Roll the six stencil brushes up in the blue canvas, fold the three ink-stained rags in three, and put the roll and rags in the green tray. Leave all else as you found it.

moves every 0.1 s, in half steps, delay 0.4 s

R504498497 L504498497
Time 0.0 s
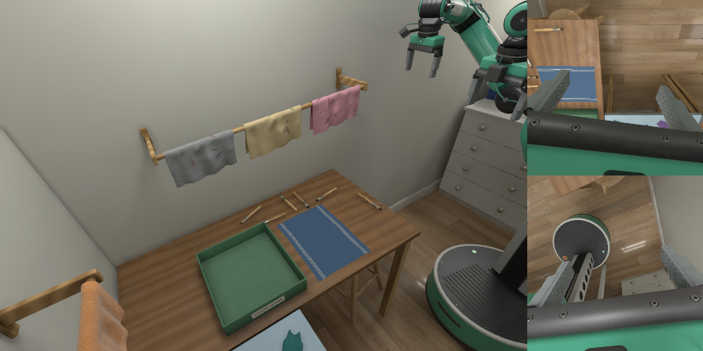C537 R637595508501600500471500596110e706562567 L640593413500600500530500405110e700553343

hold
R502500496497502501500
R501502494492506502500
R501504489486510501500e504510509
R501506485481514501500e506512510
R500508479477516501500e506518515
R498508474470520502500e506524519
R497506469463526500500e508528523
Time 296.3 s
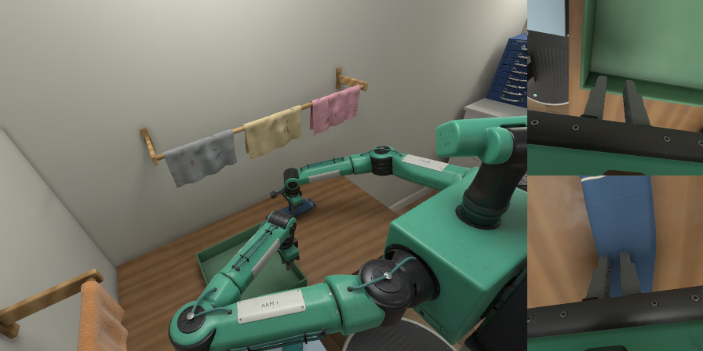C537 R505734476496600508453491588013e599662465 L493710387500600500453501588022e447644307

Re497506496
hold
hold
hold
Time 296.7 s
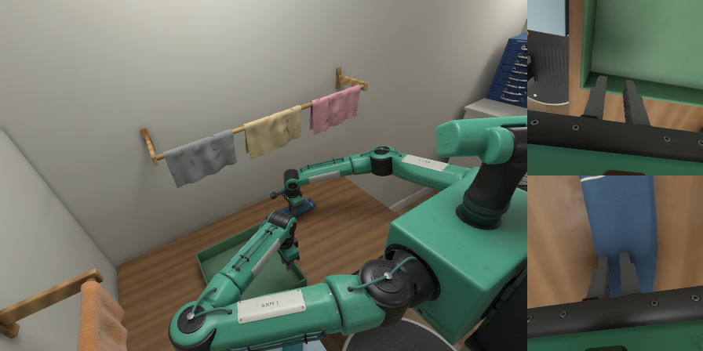C537 R505735476496600508453491588013e598662464 L493710387500600500453500588022e447644307

hold
hold
hold
R502498501
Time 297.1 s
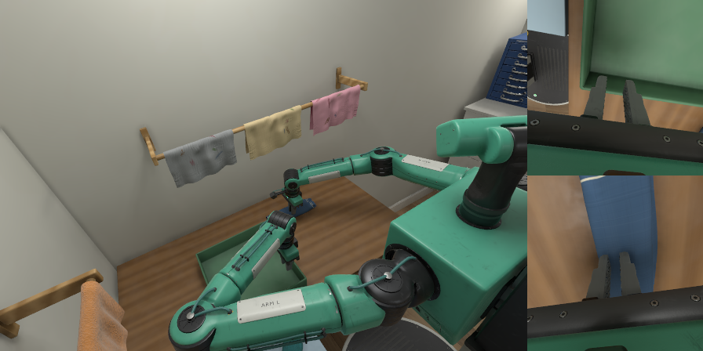C537 R505735476496600508453491588013e599662465 L493710387500600500453501588022e447644307

R500498504
R499498506
R499500506
R499500506502500501500
R498498508
R498498508
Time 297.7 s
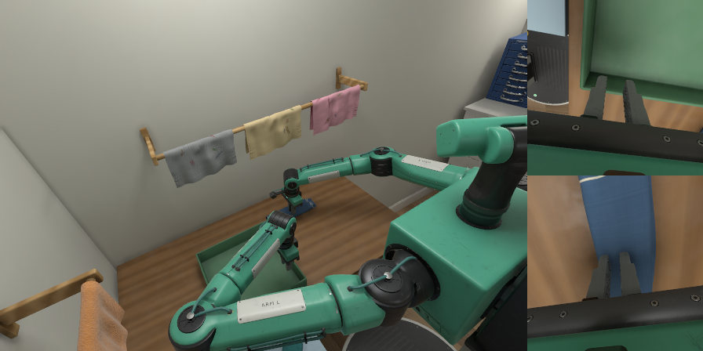C537 R504735477496600508453491588012e598662464 L493710387500600500453501588022e447644307

R498500508
R498500508501500503500
R498498508
R500498509502500501500
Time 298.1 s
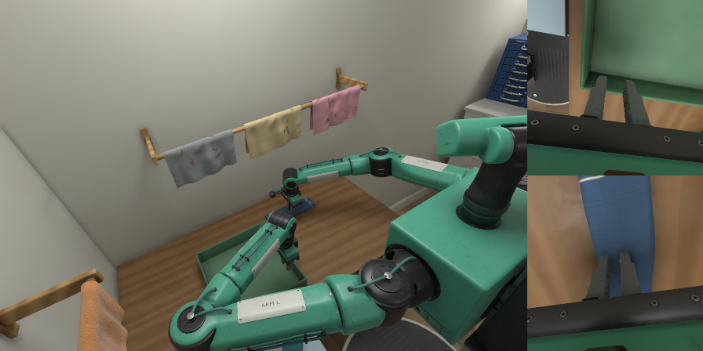C537 R503735479496600509453490588012e597662463 L493710387500600500453501588022e447644307

R498498508
R498498508
R499498506502500501500
R497498505
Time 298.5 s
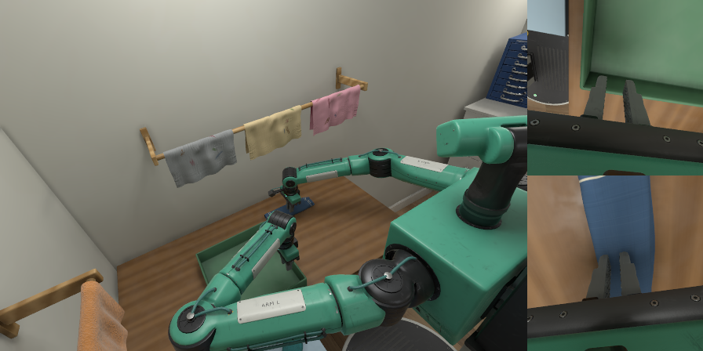C537 R502735481495599509453489588012e596662463 L493710387500600500453501588022e447644307

R496498507
R498500508
R499498506502500501500
R499498506
